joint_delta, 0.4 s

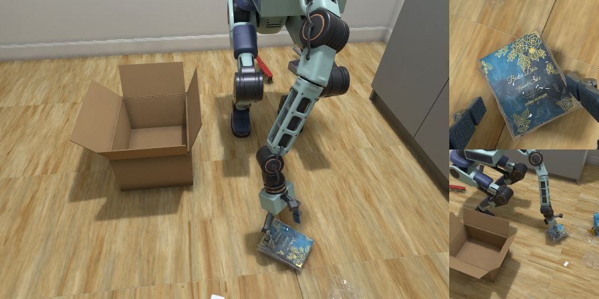R joints -3 114 -32 54 -68 -37 -123, 564 -75 69, 29 21 -93, 60 -80 0, 121. Torso joints 23. Camera 1048 -328 951, -71 8 -70, 11 99 0

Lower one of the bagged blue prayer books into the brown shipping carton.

R509509491487492485479517
